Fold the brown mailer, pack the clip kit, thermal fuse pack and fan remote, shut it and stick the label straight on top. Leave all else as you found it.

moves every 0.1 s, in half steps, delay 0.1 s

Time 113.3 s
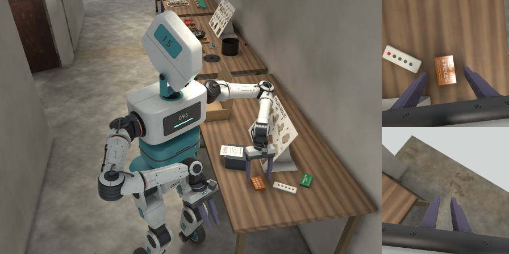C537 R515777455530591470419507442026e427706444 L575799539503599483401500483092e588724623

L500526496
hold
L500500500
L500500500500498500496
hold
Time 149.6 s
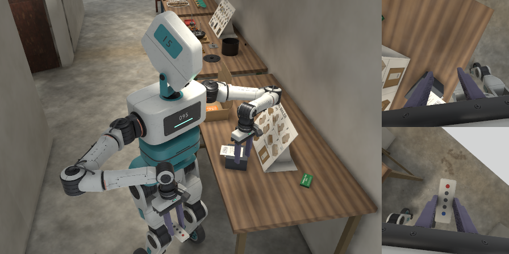C537 R477769444511598487423501436039e395705449 L552765539500600500423500436061e593716599

R503500501 B500500490
L501500502
hold
hold
hold
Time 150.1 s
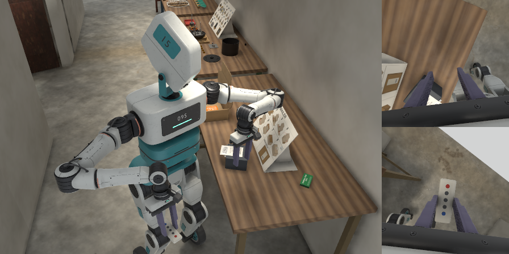C537 R473769444511599486420500439039e391705451 L551765535500600500421500439061e594716594

L541510501503472497506
L582520502505446491512
L596524503506436489500
L594524504506436489518
L594522504506436489500
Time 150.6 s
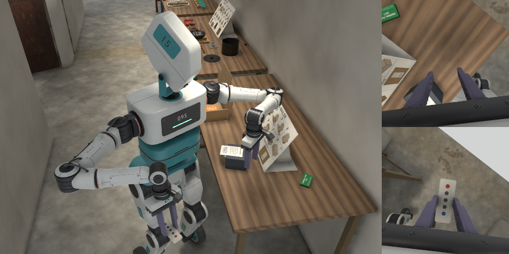C537 R473769444511598486420500439039e391705451 L568769536505600505450507414078e594717600

L594522504506436489507
L592522505506436489500
L592524505504438488500
L593524502502438484500
L593522502501438480500
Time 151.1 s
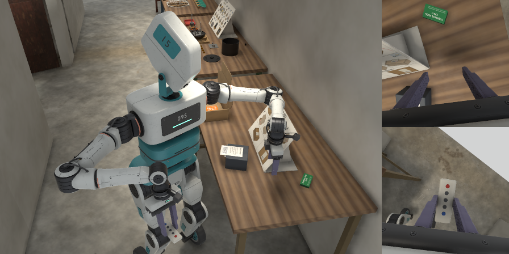C537 R473769444511598486420500439039e390705451 L593776537509598515510514402086e594719601

L593522502500440478500
L593522502500440478500
L593522502500438478500
L593522502500438478500
L592522500500440478500
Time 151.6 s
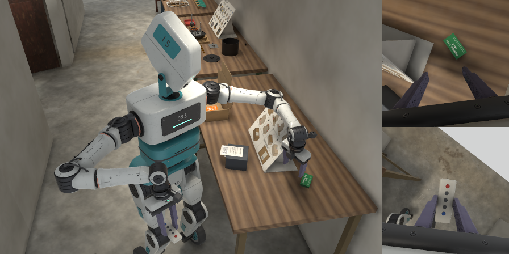C537 R473769444511598486420500439039e390705451 L617781538514596523561510422086e594720596

L586520500501444480500
L553512498499466487500
hold
hold
hold
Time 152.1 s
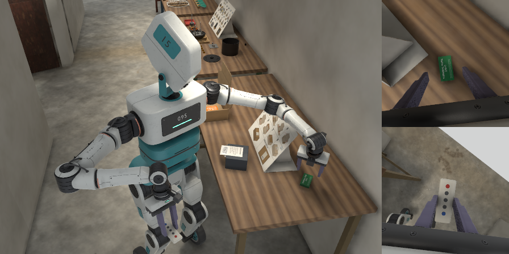C537 R473769444511599486420500439039e391705451 L634785539516594530587501452086e593721588

hold
hold
L504530505
L506560509
L507568512
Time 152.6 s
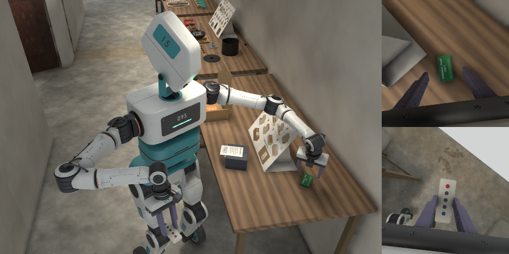C537 R473769444511598486420500439039e390705451 L634792540516594530587501451086e593724588

L507562512
L505554513499500498500
L505544513
L506524509
hold
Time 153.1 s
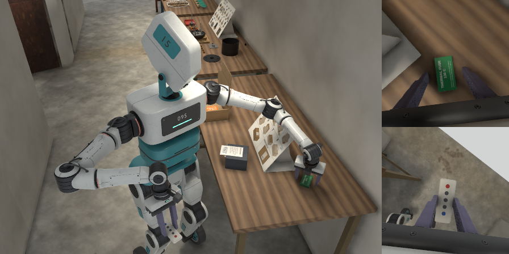C537 R473769444511599487420500439039e390705451 L636805543517594530587500451086e592728589

hold
L500498500500500500496
hold
hold
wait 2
L500500500500500500496
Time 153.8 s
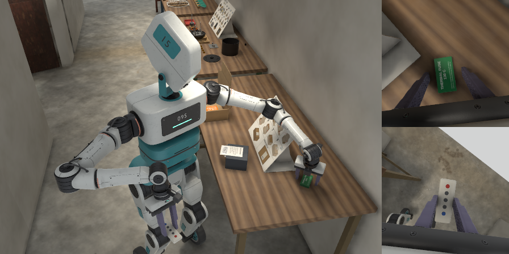C537 R473769444511599486420500439039e391705451 L636805543517594530587500451082e592728589

hold
L500500500500500500496
hold
L500500500500500500496
hold
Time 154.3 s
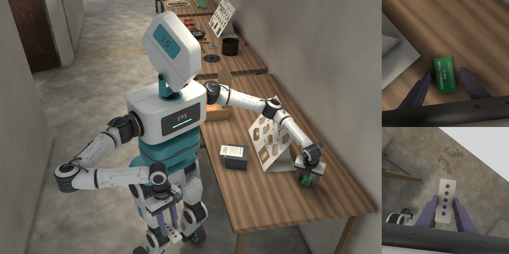C537 R473769444511599486420500439039e391705451 L636805543517594530587500451069e592728589

L500500500500500500496
hold
L500500500500500500496
hold
L500500500500500500496
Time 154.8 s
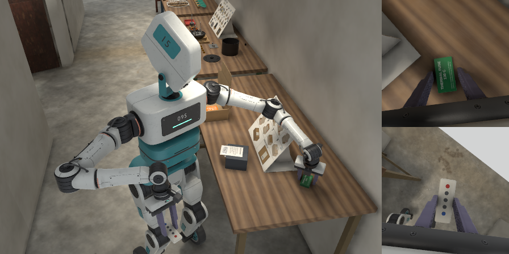C537 R473769444511599486420500439039e391705451 L636805543517594530587500451062e592728589

hold
L500500500500500500496
hold
L500500500500500500496
hold
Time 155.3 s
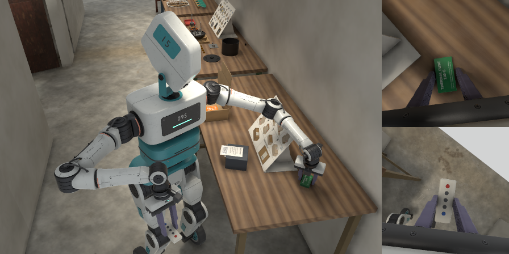C537 R473769444511599486420500439039e391705451 L636805543517594530587500451049e592728589

L500500500500500500496
hold
L500500500500500500496
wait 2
L500496500
L499472498500500500496
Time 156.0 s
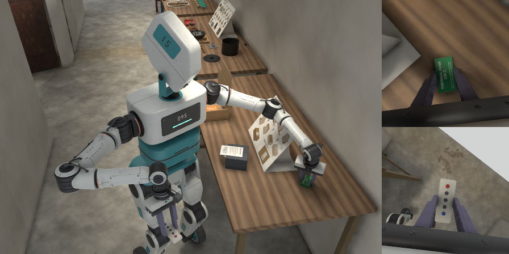C537 R473769444511599487420500439039e391705451 L636805543517594530587500451044e592728589

L499446498
L498434501
L499438503
L500464500
hold
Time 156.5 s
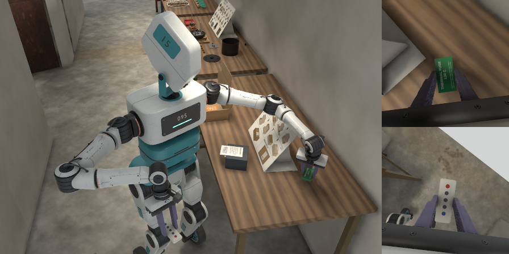C537 R473769444511599486420500439039e391705451 L636792543517594529587499451044e593723591

L500500500
hold
L497498499500504500500
L477490490497526503500
L455480479495552509500
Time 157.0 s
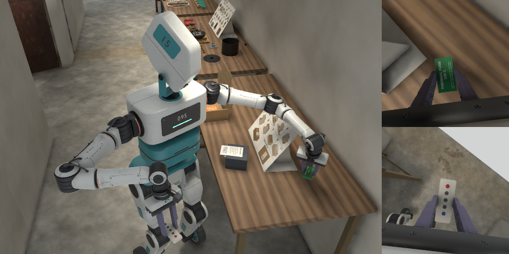C537 R473769444511599486420500439039e391705451 L636790543517594530587500450044e593723591

L445476474495562510500
L442476473495564510500
L442476473495564510500
L441476476495562510500
L440476474494562511500
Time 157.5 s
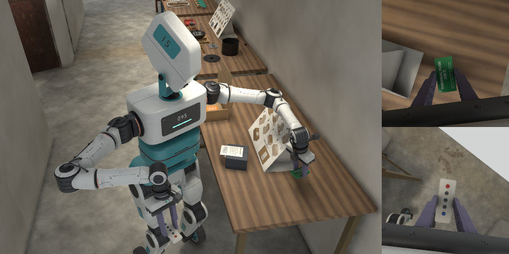C537 R473769444511599487420500439039e391705451 L620783535522597512541502409044e594720602

L440476474495564509500
L443476475496564501500
L445476474496562495500
L445476474497562493500e501484513
L442476473496564491500e500488511
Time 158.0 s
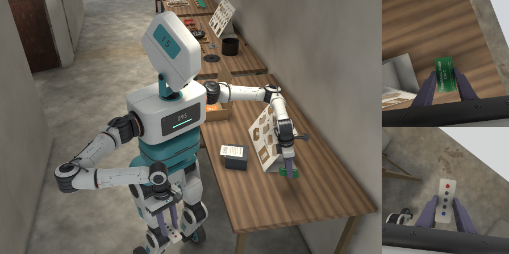C537 R473769444511599487420500439039e391705451 L605777529522597496487499401044e593718607

L442476473496564491500e500492511
L443476475495562493500
L440476474495562493500
L445478474496560491500
L466486485498536494500
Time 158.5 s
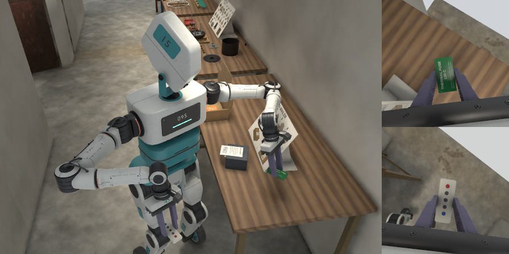C537 R473769444511599487420500439039e391705451 L589770522523595477432499427044e593715609

L490496495500512500500
hold
hold
B499500499
B492500491
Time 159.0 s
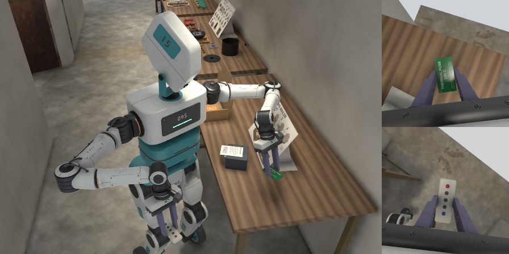C537 R473769444511599486420500439039e390705452 L585769520521594473421500439044e593715609

B479500477
L496498501499500498500 B465501461
B453502449
R494498502 L496496501 B445503441
L498498501 B443503437
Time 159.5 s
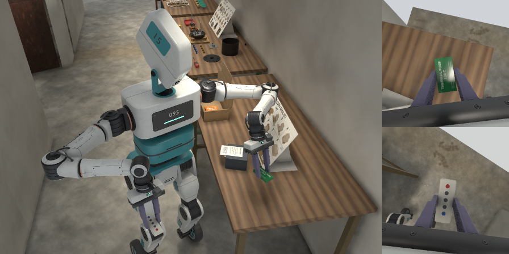C537 R451769455509599486414500448039e370705471 L571769518518594471415500448044e589715606

B445503439
B451503445
B460502456
R504500499 L504502499 B473501470
B488501487
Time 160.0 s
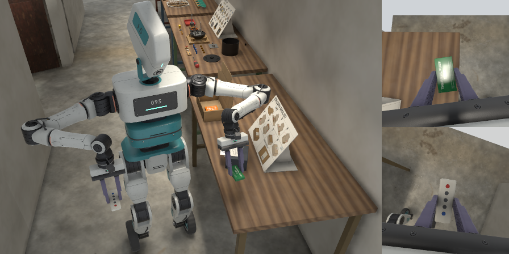C537 R411769484506598483405501468039e336705518 L542768520512594468405501467044e579715601

R505502496 L504504499 B496501501
L504504499501500502500 B495500512
B487499521
B479499529
L500498504 B472499537
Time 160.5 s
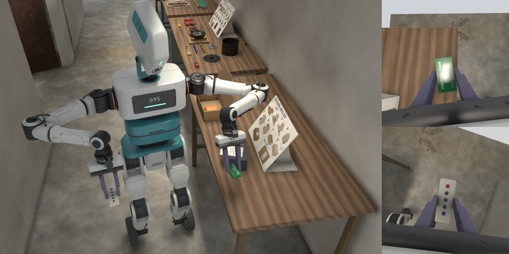C537 R412769490506599484406500466039e337705522 L542769529512594468406500465044e576715615

R503498501 B467499545
L501498502 B462498553
L501498502 B457498559
B453497565
R500500500 B450497570
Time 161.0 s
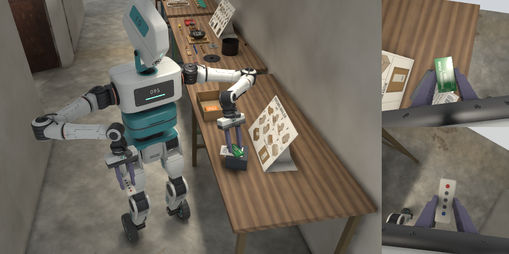C537 R427769504509599485413500451039e346705522 L548769564517594470413500450044e568715652

R500500500 L501500502 B448496574
B446496576
B444496579
B443496580
B443496580
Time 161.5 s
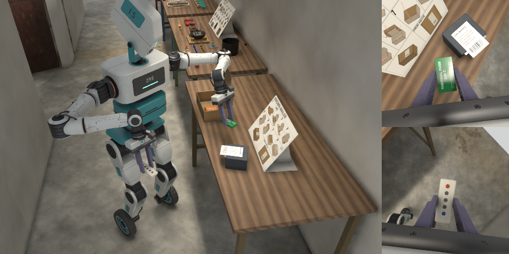C537 R446769534513599489433500426039e366705526 L542769630525594477433500425044e529715725

R500500500 L498500501502498499500 B444496578
B446496576
L499498498 B448496573
L501498497500500500500 B451497569
B455497564
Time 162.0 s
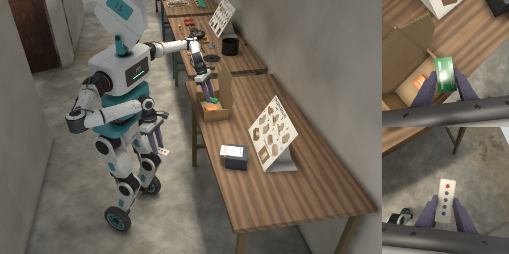C537 R454769563515599492455500411039e377705533 L521769681531594485456500410044e489715764

B459498558
B463498552
R499500498 B468499544
L499502498 B474499536
L501502497 B481499528
